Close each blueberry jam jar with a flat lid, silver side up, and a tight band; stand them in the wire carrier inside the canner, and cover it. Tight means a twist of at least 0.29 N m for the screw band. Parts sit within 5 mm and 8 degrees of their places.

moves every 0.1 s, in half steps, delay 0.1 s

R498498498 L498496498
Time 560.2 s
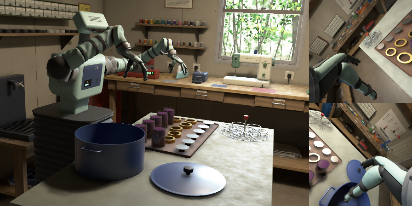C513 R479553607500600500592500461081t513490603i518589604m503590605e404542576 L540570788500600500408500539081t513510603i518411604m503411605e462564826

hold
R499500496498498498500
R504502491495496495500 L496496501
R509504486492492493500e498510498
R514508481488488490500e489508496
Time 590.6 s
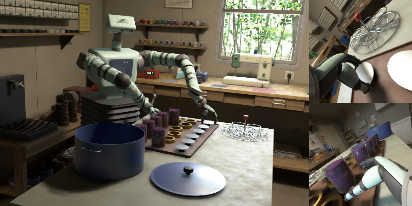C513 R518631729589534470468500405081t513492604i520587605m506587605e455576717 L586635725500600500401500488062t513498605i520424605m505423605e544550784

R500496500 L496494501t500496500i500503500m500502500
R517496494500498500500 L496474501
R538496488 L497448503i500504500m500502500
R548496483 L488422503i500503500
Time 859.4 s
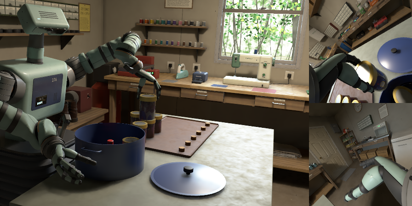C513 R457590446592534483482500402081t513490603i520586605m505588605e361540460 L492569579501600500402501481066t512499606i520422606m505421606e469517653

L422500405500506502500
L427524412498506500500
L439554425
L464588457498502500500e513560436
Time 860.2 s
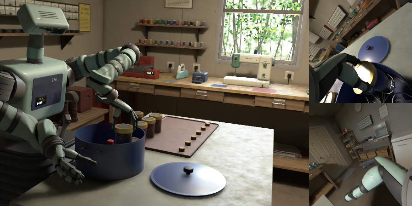C513 R458590446592534483482500402081t513490603i520586605m505588605e361540460 L472597553500600500401500485066t512500606i520422606m505421606e471529618

L497530503
L497510503
hold
hold
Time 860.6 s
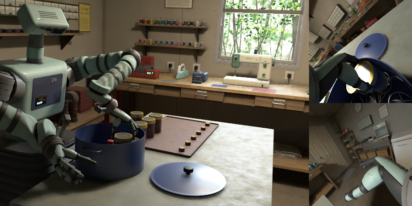C513 R457590446593534483482500402081t513490603i520586605m505588605e361540460 L472603553500600500401500485066t512500606i520422606m505421606e472535616

hold
hold
hold
hold
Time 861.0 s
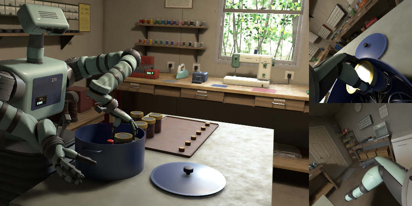C513 R457590446592534483482500402081t513490603i520586605m505588605e361540460 L472603553500600500401500485066t512500606i520422606m505421606e472535617

hold
L499494506
hold
hold
hold
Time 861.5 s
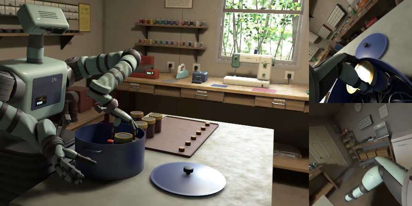C513 R457590446593534483482500402081t513490603i520586605m505588605e361540460 L472603554500600500401500485066t512500606i520422606m505421606e472535617

L498516502
L499538504e499518488
L499542504e497510486
L501536504t501476500i499514500m500514498e497510488
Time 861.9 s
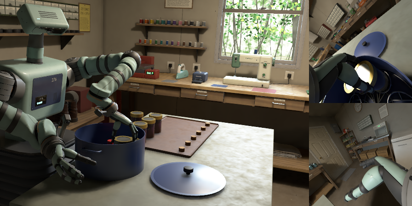C513 R457590446593534483482500402081t513490603i520586605m505588605e361540460 L472608554500600500401500485066t512500606i520422606m505421606e472537616

L498524502t500492501i500505500m500505500e501516494
L498510502t500501500i500499500m500499500
Lt500501500i500498500
Lt500501500i500498500m500498500
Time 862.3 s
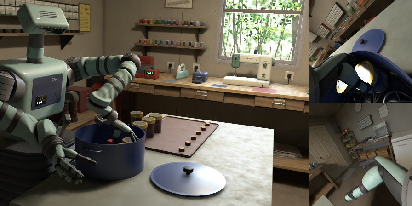C513 R457590446593534483482500402081t513490603i520586605m505588605e361540460 L472615554500600500401500485068t512502605i520421605m505421606e472539614

Lt500501500i500498500m500498500
Lt500503499i499497500m500493500
Lt500505499i499496500m500493500
L498494502t501507498i500496500
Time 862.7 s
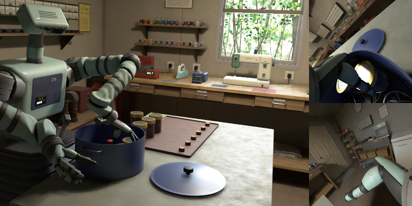C513 R457590446593534483482500402081t513490603i520586605m505588605e361540460 L472615554500600500401500485075t512504605i520418605m505417606e472539614

L498472502t501505499i500496500
L498446502t500501500
L498416502
L500396508500498500500t500499500i500498499
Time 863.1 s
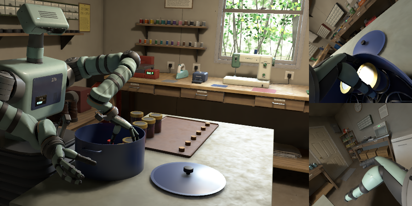C513 R457590446593534483482500402081t513490603i520586605m505588605e361540460 L472609554500600500401500485081t513510603i520413605m505412606e472535615

L513394532500486500500m500499500
L529410559500470500500t500501500
L544450587500456500500e505474562
L554492607502446500500e515498570
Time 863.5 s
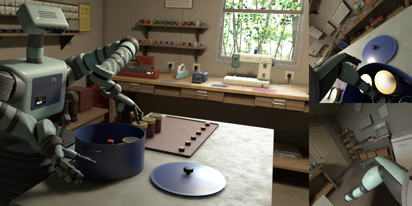C513 R457590446593534483482500402081t513490603i520586605m505588605e361540460 L476588560500600499403500474081t513509603i520415606m505411606e469521624

L558516614502442502500e517512566
L556524617502440502500
L550526618502440500500
L545526621502440500500
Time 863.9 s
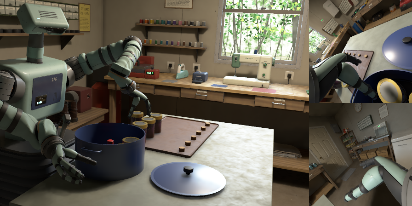C513 R458590446593534483482500402081t513490603i520586605m505588605e361540460 L488589584500600499423499436081t512510603i520415606m505411606e472522640

L535524623502440500500
L528526627502440500500
L516526630502440500500e492526584
L506526630502442500500
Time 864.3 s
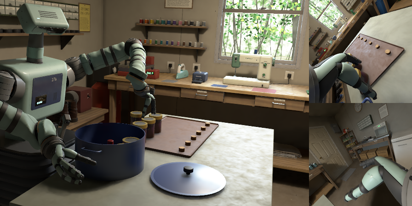C513 R457590446593534483482500402081t513490603i520586605m505588605e361540460 L496595611500600499459499409081t512510603i520415606m505411606e472525658

L496524630502444500500
L486522630504444499500
L475524628502446500500
L468524626502448502500
